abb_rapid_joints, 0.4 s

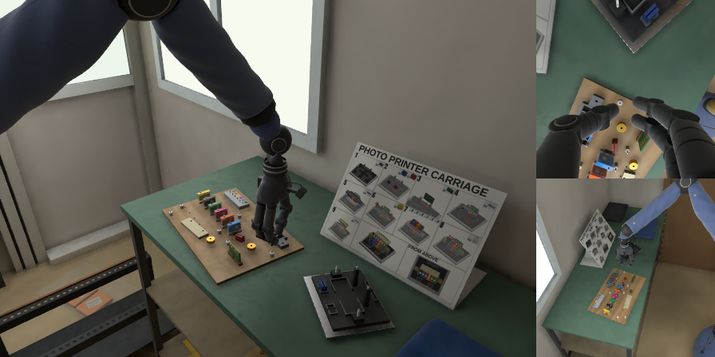R joints 27 133 -83 101 -38 30 -45, 90 -973 104, -1 2 -100, -49 87 2, 19, tips 0 -22 177, 15 20 178, -15 20 178. Torso joints 627. Base. Camera -691 -567 736, 79 -39 -47, -45 -89 -1
MoveAbsJ [27.1,133.3,-83.3,100.7,-38.4,29.8,-44.8], vmax, fine, tool0;
g_MoveTo 18.9;
Set_thumb [0.0,-21.5,176.6];
Set_index [15.2,20.0,178.2];
Set_middle [-15.2,19.8,178.2];
Set_torso [626.8];
Set_base [0.0,0.0,0.0];

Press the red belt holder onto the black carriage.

MoveAbsJ [27.9,129.5,-73.9,103.1,-45.8,27.0,-24.4], vmax, fine, tool0;
g_MoveTo 19.8;
Set_thumb [0.0,-21.9,176.7];
Set_index [15.2,20.6,178.2];
Set_middle [-15.2,20.6,178.2];
Set_torso [625.6];
